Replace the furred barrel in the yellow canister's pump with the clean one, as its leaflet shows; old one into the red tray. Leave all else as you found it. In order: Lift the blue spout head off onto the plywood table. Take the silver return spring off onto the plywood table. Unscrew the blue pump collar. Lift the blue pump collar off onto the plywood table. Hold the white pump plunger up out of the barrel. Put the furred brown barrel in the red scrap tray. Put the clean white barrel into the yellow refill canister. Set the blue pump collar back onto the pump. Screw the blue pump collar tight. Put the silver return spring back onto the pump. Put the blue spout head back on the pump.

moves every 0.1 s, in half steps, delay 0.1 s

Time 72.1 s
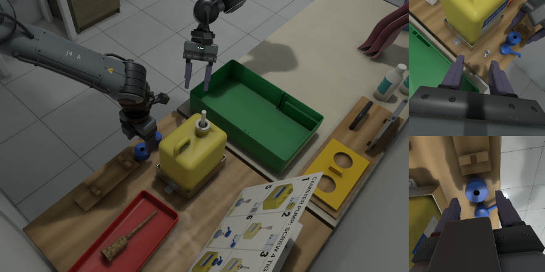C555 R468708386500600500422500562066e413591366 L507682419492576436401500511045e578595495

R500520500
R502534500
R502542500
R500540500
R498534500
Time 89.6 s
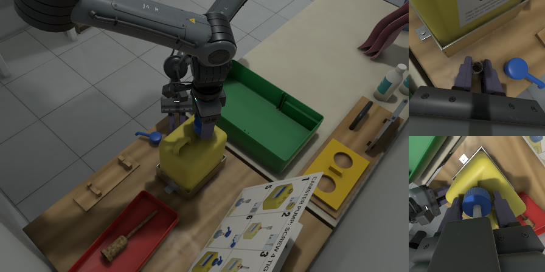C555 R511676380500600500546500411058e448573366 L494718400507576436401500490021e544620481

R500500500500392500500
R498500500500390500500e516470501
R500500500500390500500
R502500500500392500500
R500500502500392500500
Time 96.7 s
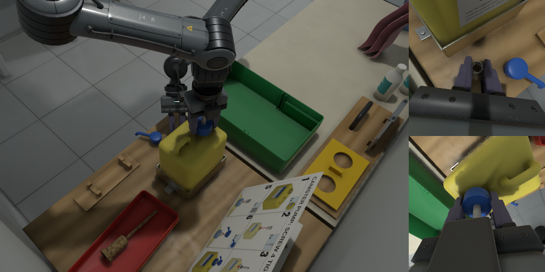C555 R511677380500600500408500461048e444583368 L494718400507576436401500490020e545620481

R500496500500512500500
R500496500500520500500
hold
R502496498500506500500
hold
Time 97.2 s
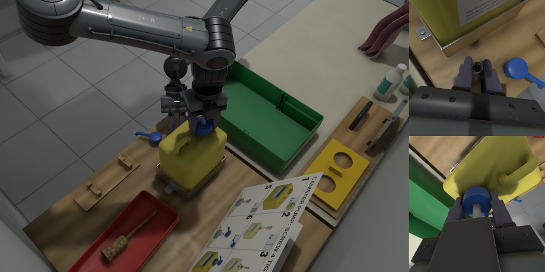C555 R511677381500600500405500468048e444584368 L494718400507576436401500490020e545620481

hold
R500498498500502500510
hold
hold
R500498498500502500500
R500500500500478500500
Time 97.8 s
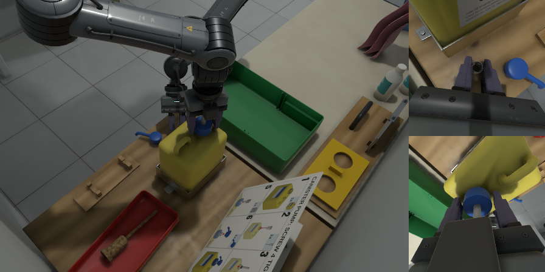C555 R512676380500600500405500469058e444584368 L494718400507576436401500490020e545620481

R500500502500438500500
R500500502500410500500
R500500500500402500500e508474495
R498500500500400500500
R498500498500400500500
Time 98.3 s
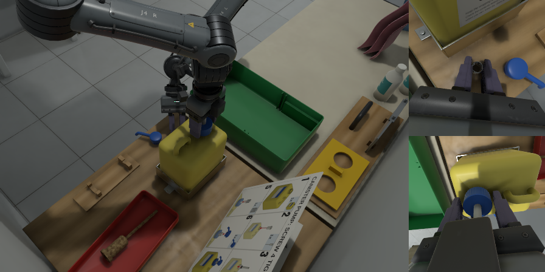C555 R512677380500600500446500416058e445580367 L494718400507576436401500490020e545620481

R500500500500400500500
R500500500500400500500e514476499
R500500500500400500500
R500498500500400500500
R500500500500400500500e510470499
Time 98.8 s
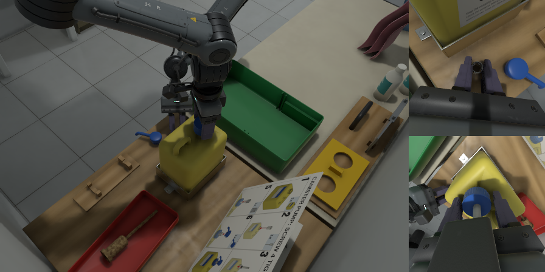C555 R511677380500600500538500407058e448574366 L494718400507576436401500490020e545620481

R500500500500402500500
R500500500500402500500
R500500500500400500500
R500500500500400500500e514472503
R502498500500400500500
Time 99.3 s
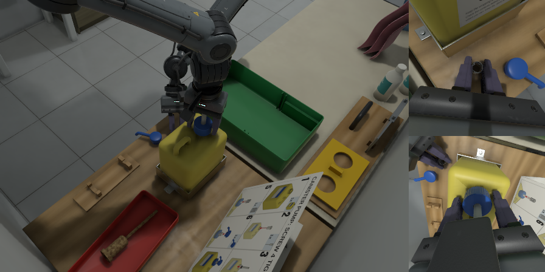C555 R511677380500600500599500487058e452565367 L494718400507576436401500490020e545620481

R500498500500400500500
R500500500500402500500e518468507
R500500500500402500500e518478505
R500500500500400500500e508490503
R498500502502400500500e500498500
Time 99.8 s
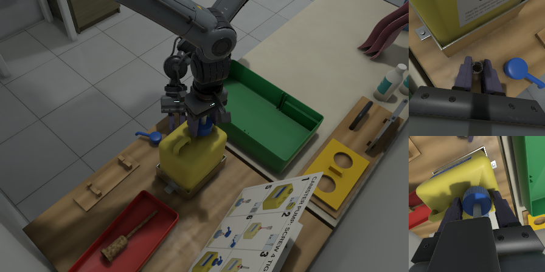C555 R512677380500600500575500566058e456560368 L494718400507576436401500490020e545620481

R500498500500400500500e502498500
R500492498500424500500e494500498
R500478500500464500500e486498493
R492462501500492496506e475480484
R482448503499500490500
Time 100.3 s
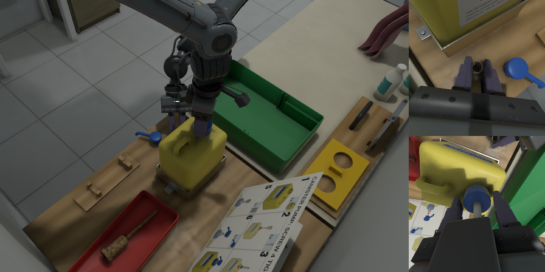C555 R511672381501600500521500598058e453557367 L494718400507576436401500490020e545620481

R464450503497500484500 L500492500
R445466508496500476500 L500480500
R431488509496498472500e368516464 L500460500
R424514503496496472500e356538474 L498436500
R418538496496494474500e350552489 L500416500
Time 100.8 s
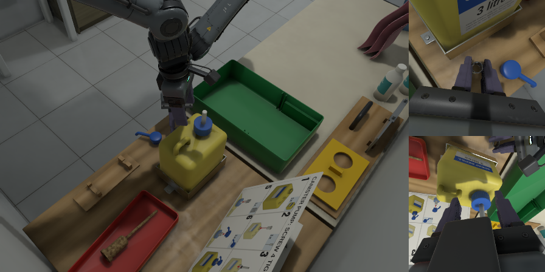C555 R495665382523597496519499598064e423556359 L494709400506576436401500490020e550617481

R416552492498492478500e347560505 L502404498
R415560488498490478500e348564525 L506398496
R417564486498490478500e355558540 L511400491
R424566497498490476500e383546544 L521404483
R441568508498488474500e421534536 L532406478
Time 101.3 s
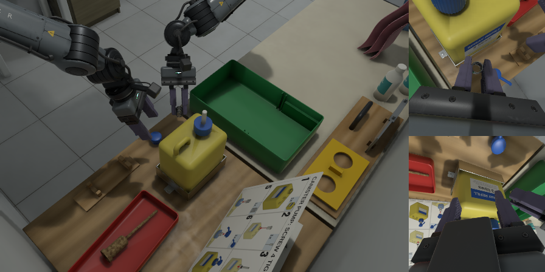C555 R473682380543590497510499599064e385571366 L496682398506576436401500490020e561611485

R464572525498486472500e456546531 L540410473
R487578545498482470500e490560521 L544412469
R502580558500482470500 L542416469500502500500
R511576563500482470500 L540422473e492510503
R512562555500484474500 L532436478
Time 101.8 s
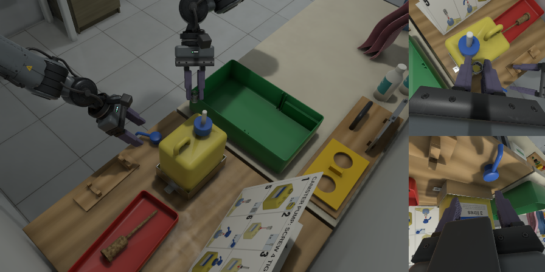C555 R469702391565576504495500600064e383587371 L508658391506576435400499491020e563612489

R509544541501488482500 L521458485
R506524523501494490500 L511476491500500498500
R503510508500498496500
hold
hold
